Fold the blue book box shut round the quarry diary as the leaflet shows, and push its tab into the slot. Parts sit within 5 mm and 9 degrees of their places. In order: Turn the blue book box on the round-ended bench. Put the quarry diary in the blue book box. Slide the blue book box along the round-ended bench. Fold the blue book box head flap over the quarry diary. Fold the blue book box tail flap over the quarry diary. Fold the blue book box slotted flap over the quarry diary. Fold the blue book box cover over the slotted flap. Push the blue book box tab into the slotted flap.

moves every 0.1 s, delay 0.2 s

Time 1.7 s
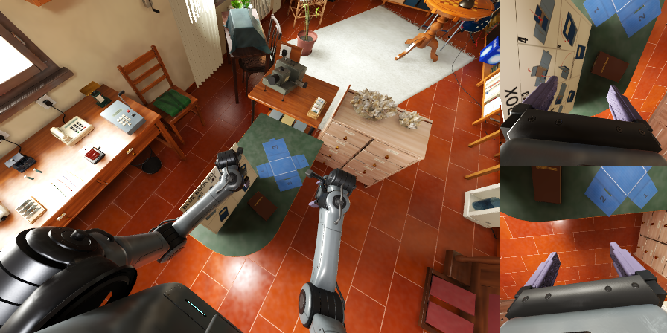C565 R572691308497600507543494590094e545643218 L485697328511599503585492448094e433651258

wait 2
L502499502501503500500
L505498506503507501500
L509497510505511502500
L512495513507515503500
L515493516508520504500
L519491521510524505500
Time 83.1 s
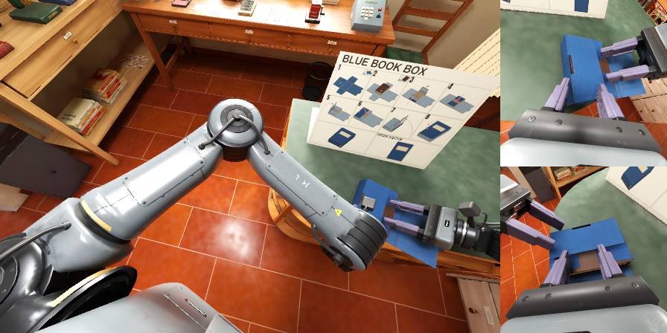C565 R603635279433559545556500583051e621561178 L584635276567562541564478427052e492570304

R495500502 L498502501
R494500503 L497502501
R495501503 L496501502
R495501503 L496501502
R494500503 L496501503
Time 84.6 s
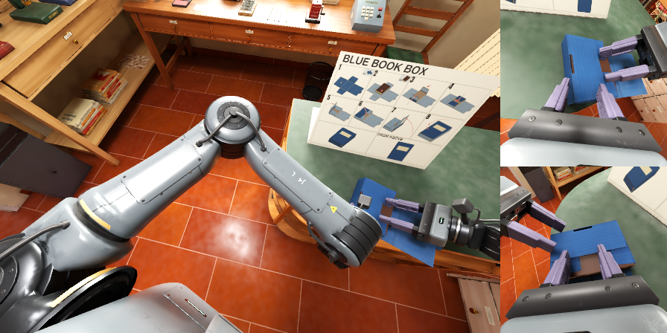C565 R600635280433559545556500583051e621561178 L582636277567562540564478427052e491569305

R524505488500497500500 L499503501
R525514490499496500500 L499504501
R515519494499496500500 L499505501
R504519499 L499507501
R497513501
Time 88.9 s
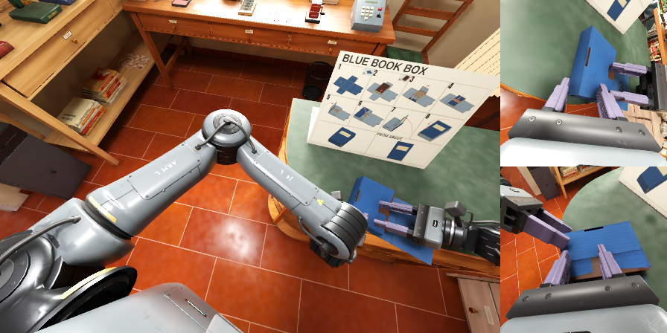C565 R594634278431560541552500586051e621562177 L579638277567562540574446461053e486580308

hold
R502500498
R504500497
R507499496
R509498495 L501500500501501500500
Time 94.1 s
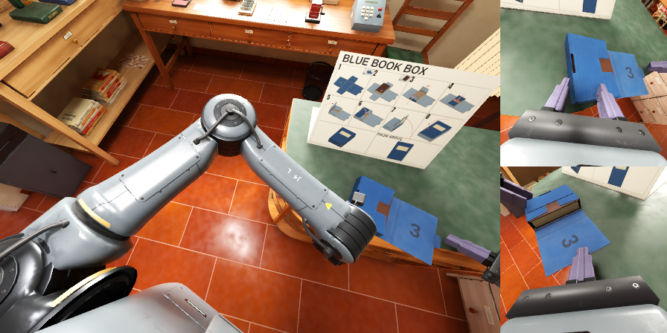C565 R644639260449555567580500561000e620567165 L580636279567562541565478427052e489570307

R501503500500501500500 L499505501
hold
hold
R499500499
hold
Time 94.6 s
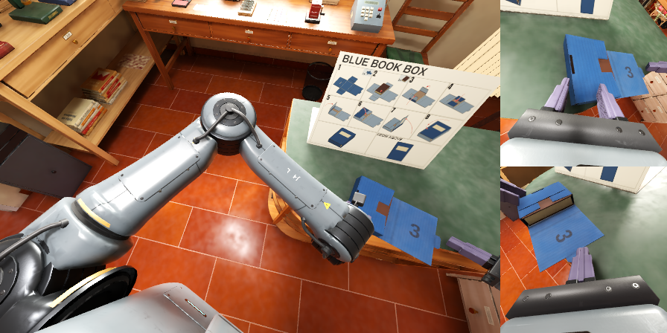C565 R646641259451554568582500558000e620569164 L580636279568561541564478427052e489569307

R500501499
R500505499
R500508499
R500506500
R500503500
hold
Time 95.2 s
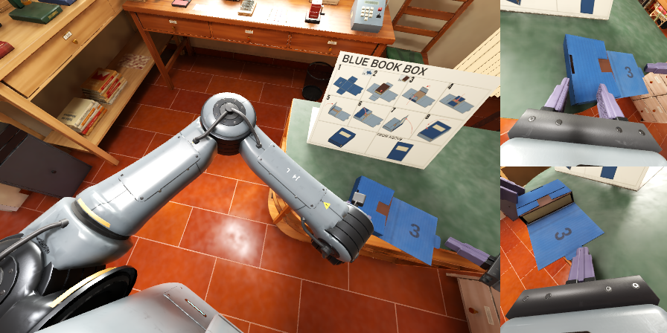C565 R646643259451554568581500558000e620570165 L580636279568561541564477427052e488569307

hold
R501501500
R502499500
R498499502 L499505500
R493500504
R494501502
R497502501
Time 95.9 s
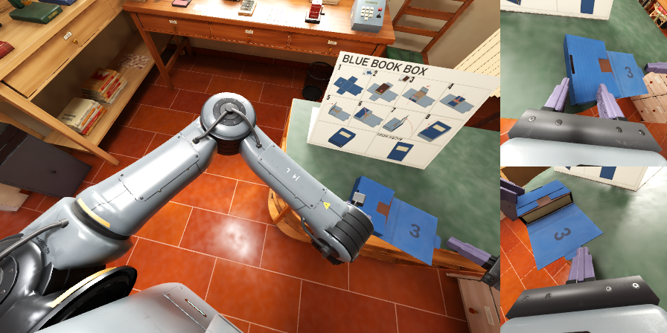C565 R647642259451554568582500558000e620570165 L581636279568561541564477427052e488569307

R497502501 L498505500
R496501502
R494501502 L496505502
R494501503
R495499502 L496505501
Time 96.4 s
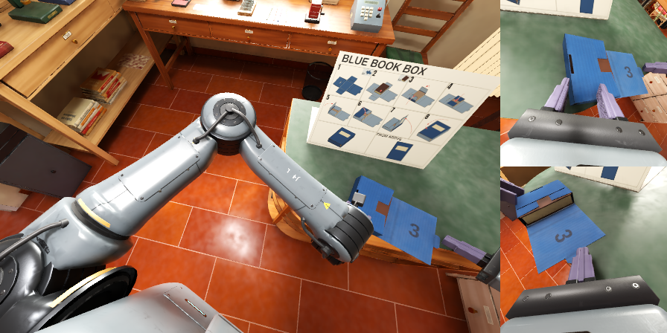C565 R645642260451554568582500558000e619570164 L581636278568561541564477427052e488569307

R494497502
R493495503 L496505501
R492495503
R491496503 L497505501
R491498504 L497505501
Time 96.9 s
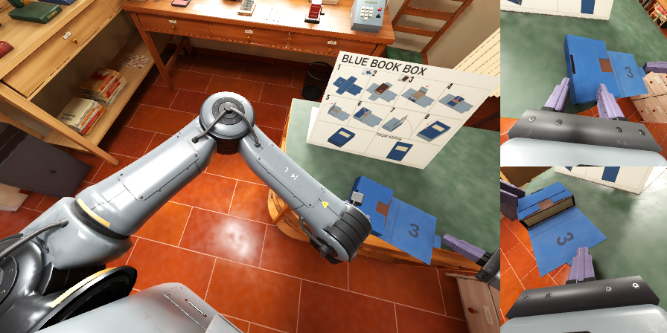C565 R644641261452555568582500558000e619569163 L580636279568561541564477427052e488569308

R490501504
R491502503
R493504502
R494505501
R496506501
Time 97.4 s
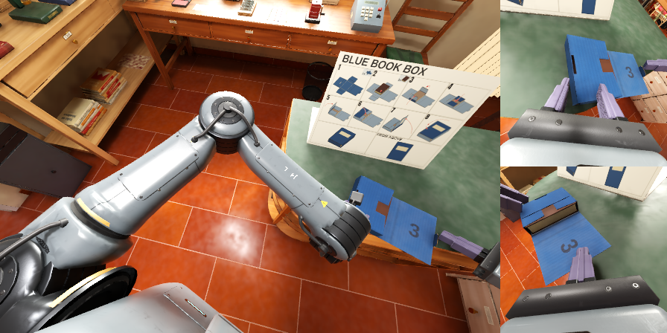C565 R640639263451554569582500558000e619569162 L579636279568561541564477427052e488569308

R497506500
R498506500
R499504499
R502501498
R505499496
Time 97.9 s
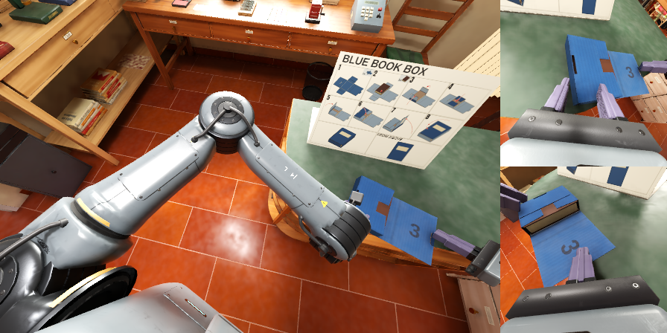C565 R638641264451554569582500558000e619570162 L579636279568561541564477427052e488569308

R508499494
R508501494
R504502497
hold
hold
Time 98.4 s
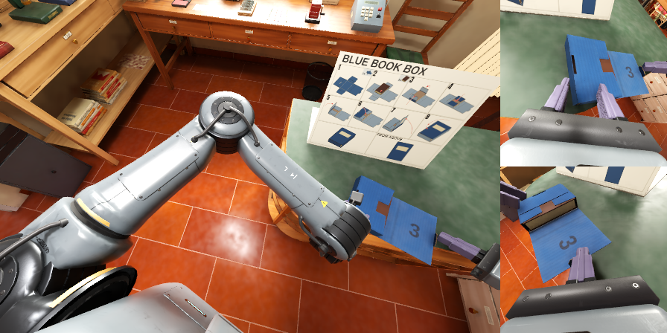C565 R641641262451554568582500558000e619570163 L579636279568561541564477427052e488569308

hold
R500500499
hold
R503498496
R506496491
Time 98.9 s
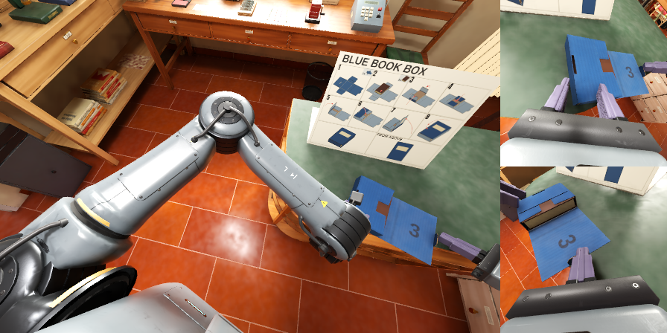C565 R642642262451554568581500558000e619570163 L579636279568561541564477427052e488569308

R505496483
R501497476
R495502472
R490508471
R486515475
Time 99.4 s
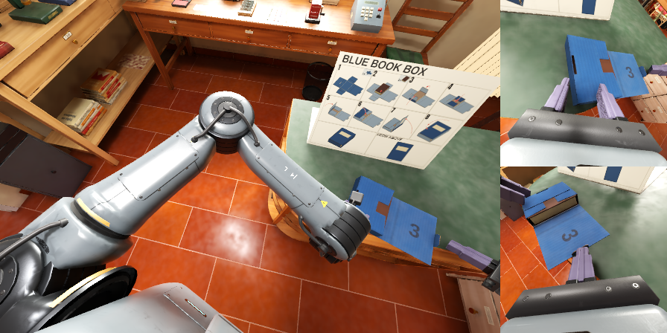C565 R644640255451554568582500558000e618569159 L579636279568561541564477427052e488569308

R484520481
R484521492
R486519502
R488515508
R490511509
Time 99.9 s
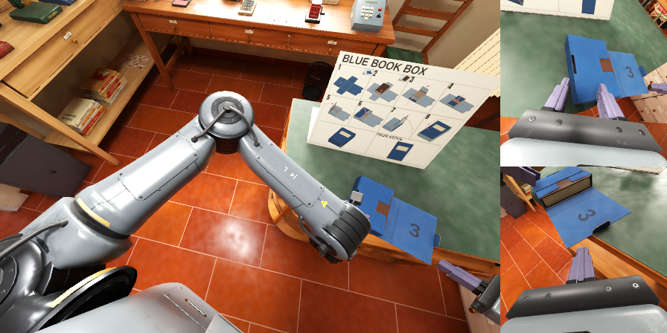C565 R638647244451554568582500558000e615571149 L579636279568561541564477427052e488569308

R493506507
R495503504
hold
hold
hold
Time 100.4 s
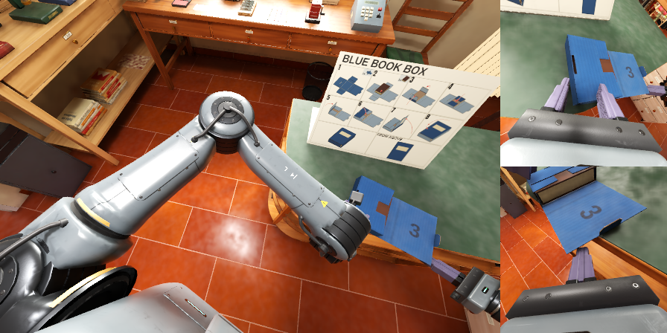C565 R632653248451554568581500558000e616572151 L579636279568561541564477427052e488569308

R499492500
R499484500
R498477501
R495472502
R491468505
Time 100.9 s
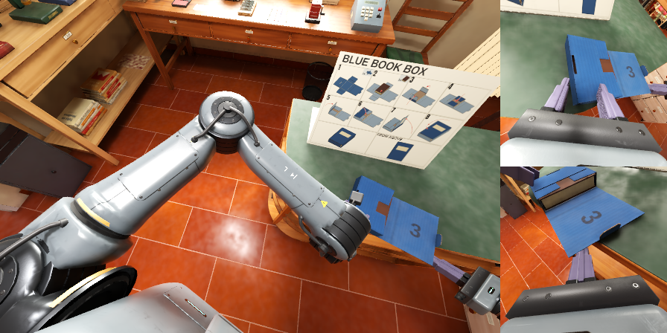C565 R632648248451554568582500558000e615571150 L579636279568561541564477427052e488569308

R488465508
R484465513
R481467517
R478471521
R475475523
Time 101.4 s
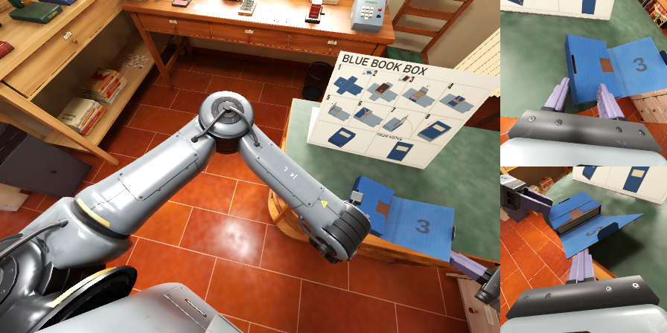C565 R627631252452554568582500558000e613569144 L579636279568561541564477427052e488569308

R472481526
R470486527
R472493523
R476498518e504496508
R483501512e502495506
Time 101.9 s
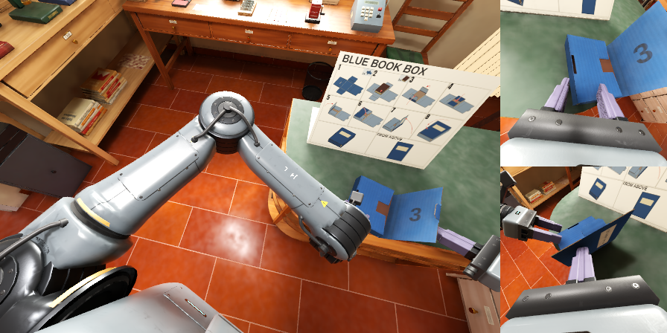C565 R611618267451555568581500558000e614568147 L579636279568561541564477427052e488569308

R490501506
R496500502
hold
hold
R503498500499501502512
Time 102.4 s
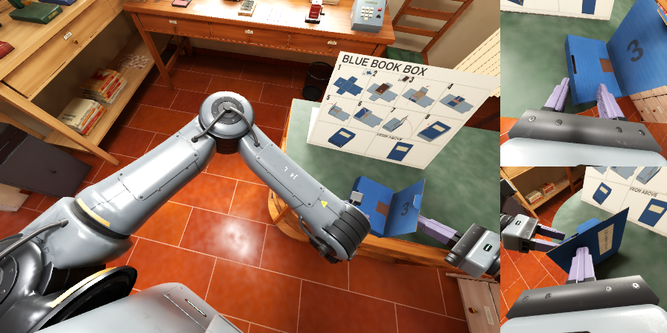C565 R605618272451554568582500558000e616566150 L579636279568561541564477427052e488569308

R507496500497503504534
R510493501496505506500
R512492503495506507540
R511492503495506507540
R508491504496505507540
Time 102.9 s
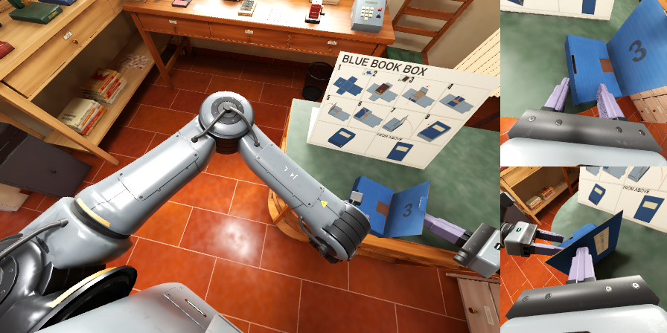C565 R609616272451554569584509553001e616566151 L579636279568561541564477427052e488569308

R503491503496504506537
R499491502496503504500
R496491502498503503500
R494491503499502502500
R493492503
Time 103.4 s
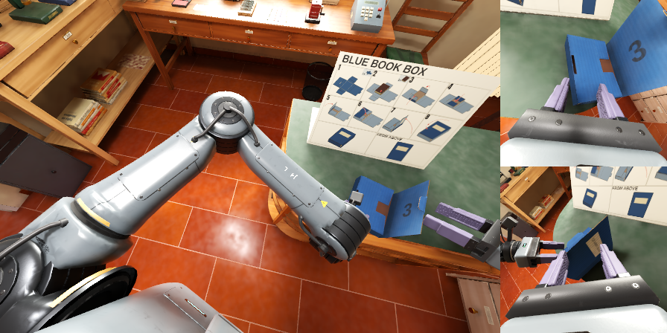C565 R612611274451554568587521545060e617564153 L579636279568561541564477427052e488569308

R491493504
R490497505
R490501505
R491504505
R492506504501499499500
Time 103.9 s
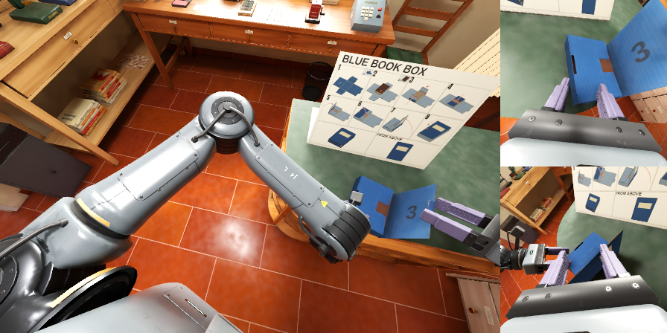C565 R608607276451554569587523544060e617564154 L579636279568561541564477427052e488569308

R495507502501498498500
R498506500
hold
R499502499501500500500
hold
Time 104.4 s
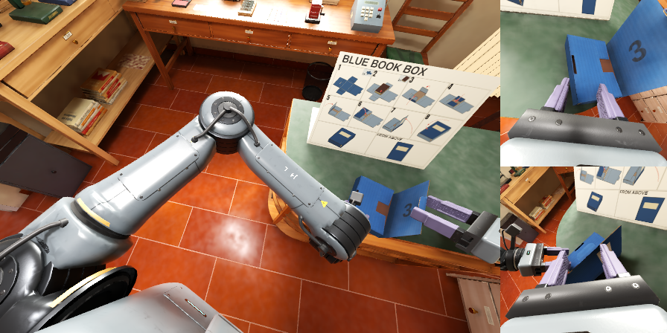C565 R605610278451554568587521545060e617564155 L579636279568561541564477427052e488569308

hold
R499501500501499498500
R498501501501498497500
R495501502501498498500
R493501504501498499500
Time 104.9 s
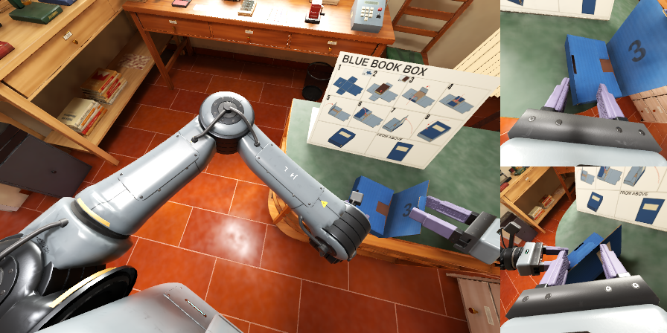C565 R605610278452554569587518547060e617564155 L579636279568561541564477427052e488569308

R490503506501499499500
R487505507
R487507506499501501500
R488509506
R491511504499501501500
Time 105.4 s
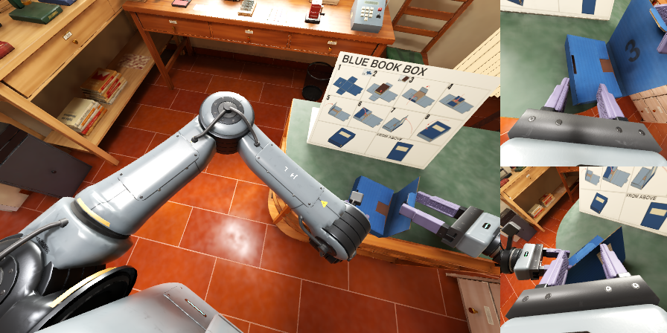C565 R601611281451554569586516549061e618564157 L579636279568561541564477427052e488569308

R493510503499501502500
R495510501498501502500
R496510501
R497509500500500501500
R498508500500500501500
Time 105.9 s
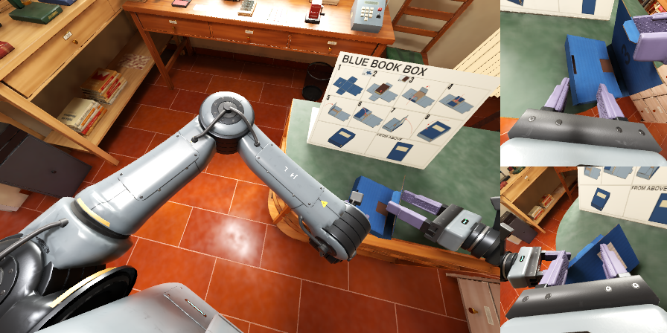C565 R596616283451554568587520546061e618565159 L579636279568561541564477427052e488569308

R498507500
R498505500
hold
hold
hold
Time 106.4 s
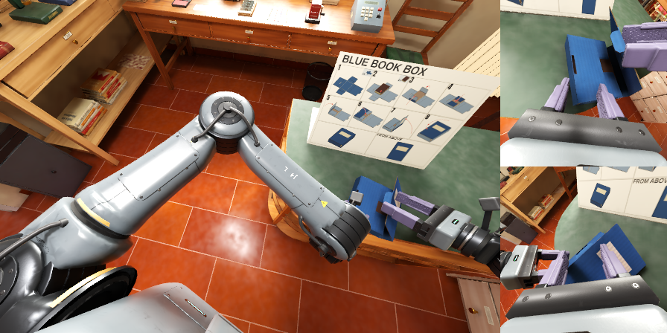C565 R596620283451554569587520545061e619566160 L579636279568561541564477427052e488569308

R498500500e500496501 L498503500
R496499501 L498501500
R494499503499500501500 L501501498
R494500504499501501500 L503500497
R494501504499501501500 L503500497
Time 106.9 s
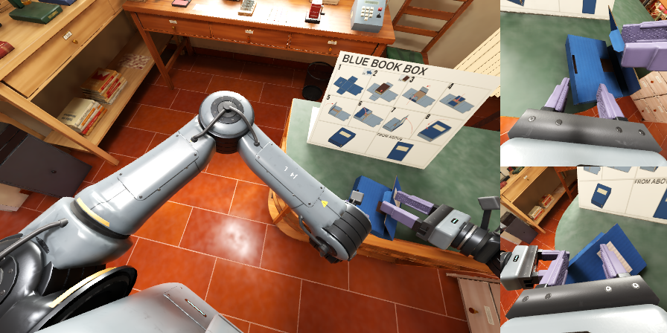C565 R595619284451554568587520546060e619564161 L579636279567562541564478427052e488569308

R494501504499501502500 L502500498
R494502505499502502500 L501501497500503501500
R494504504 L499501496500507501500
R494505504499501501500 L496501495500508500500
R494505503499501502500 L495501494501508500500
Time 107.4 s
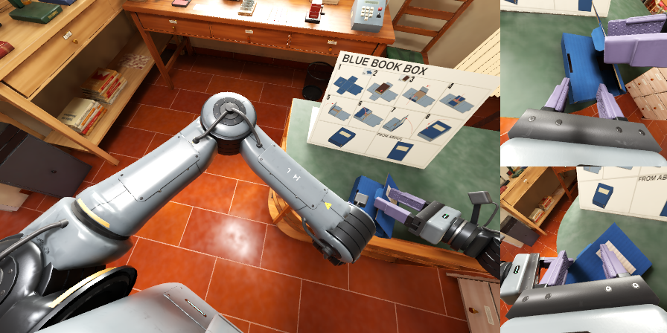C565 R591620286451554569587524543060e619564163 L580636277568563538562479425052e489569307

R495506503499501502500 L495502494503509501500
R496507503499501502496 L494504494505510502500
R497507504499501502500 L494505496507510503500
R498508504499501501476 L494506497508510504500
R501509505499501500500 L496507498509510504500
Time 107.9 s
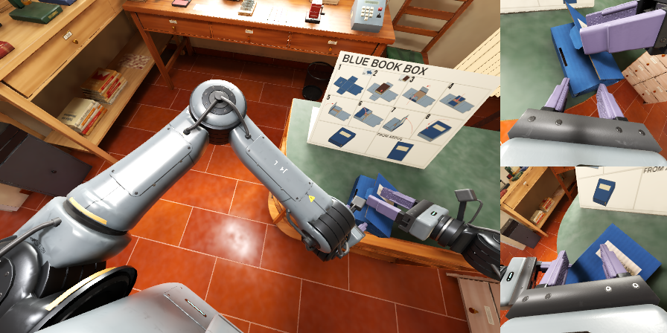C565 R589623288451554568587528541060e620565166 L577637275572562530549485414052e484565311

R505509506499501500460 L496507500509508504500
R507508505500500501465 L497504500506505502500
R508507504500500501464 L499502499502502501500
R507507504500500500500
R506505503 L501501499
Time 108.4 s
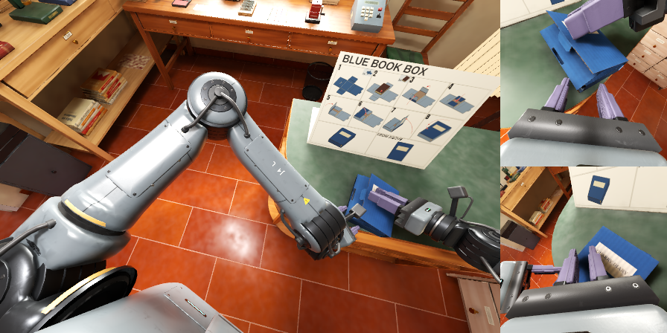C565 R591627291451554569587529539015e620566169 L575640274573562529537501407052e484562311

R504502502
hold
hold
hold
L493501501
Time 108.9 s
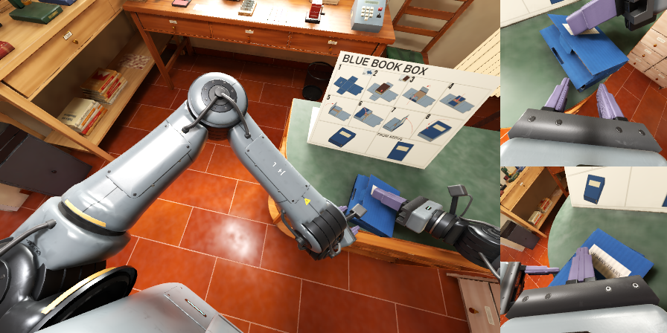C565 R593629292451554568587529539000e621567171 L575640274573562529537501407052e484562311

L485501503500500500467e490495505
L479500509
L477499515500500500460
L483500523500500500460
L493501528500500500460
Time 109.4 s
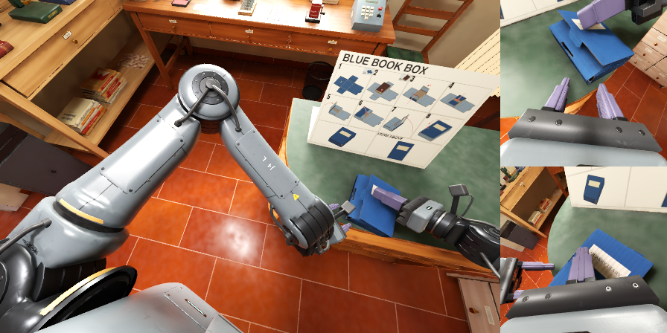C565 R593628292451554569587529539000e621566171 L570640276573562529537501407052e481560313

L505501528499500500472
L515501527
L522501522e503498499
L523501516
L519500509
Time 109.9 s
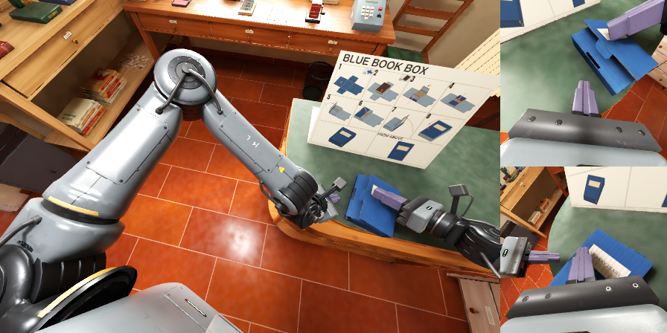C565 R593628292451554569587529539000e621566171 L569640291573563529537500407000e471558319

L513501504
L507500501
hold
hold
hold
